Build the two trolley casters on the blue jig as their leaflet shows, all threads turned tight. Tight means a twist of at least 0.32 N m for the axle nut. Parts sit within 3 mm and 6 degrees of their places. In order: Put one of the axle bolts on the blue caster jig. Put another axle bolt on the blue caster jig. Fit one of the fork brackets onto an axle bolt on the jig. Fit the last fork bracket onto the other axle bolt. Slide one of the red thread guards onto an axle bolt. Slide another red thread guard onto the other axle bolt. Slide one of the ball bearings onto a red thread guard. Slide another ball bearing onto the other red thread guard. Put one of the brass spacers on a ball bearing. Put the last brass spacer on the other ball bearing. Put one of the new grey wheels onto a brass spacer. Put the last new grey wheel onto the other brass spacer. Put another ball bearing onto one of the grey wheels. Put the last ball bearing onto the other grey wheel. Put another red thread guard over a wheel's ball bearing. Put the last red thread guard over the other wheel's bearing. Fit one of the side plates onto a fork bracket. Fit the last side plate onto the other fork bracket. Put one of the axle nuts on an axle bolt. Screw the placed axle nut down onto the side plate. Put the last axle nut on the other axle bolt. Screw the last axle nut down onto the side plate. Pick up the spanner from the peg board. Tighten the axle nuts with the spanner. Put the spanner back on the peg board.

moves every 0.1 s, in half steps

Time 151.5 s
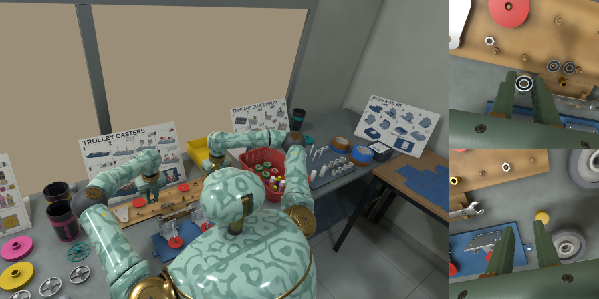C535 R509702465501600500583500555024e583637462 L450710443500600500583500556021e424647377

R399542498 L547456440499500502500
R398542500 L560484426
R402544500 L565498419
R411544499 L566500417
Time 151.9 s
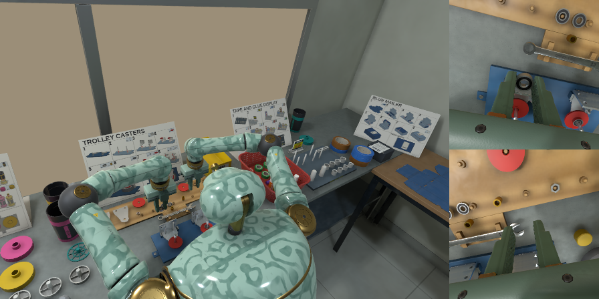C535 R487711465501600499583499555024e560642462 L462707427499600500583501556021e422638370

R430536501 L568502416
R452524499 L565502419
R476512501 L558504429
L547508442
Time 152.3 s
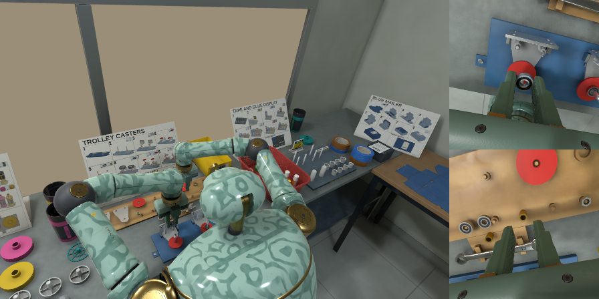C535 R479716465500600500583500555024e549647461 L475708412499600500583501556021e422632367

R500498500 L532520461
L517526481
L508518492
L502506496
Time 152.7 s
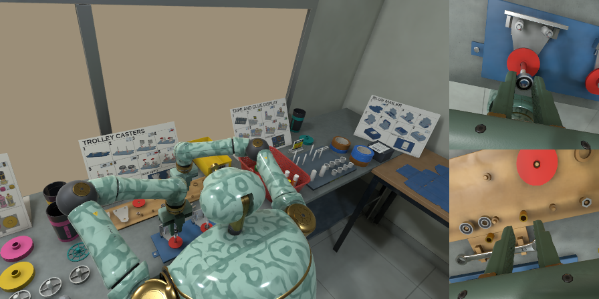C535 R479716465500600500583500555024e549647461 L478712408500600499583501556021e423633368

hold
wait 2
L501504498
L502508496
L502510496
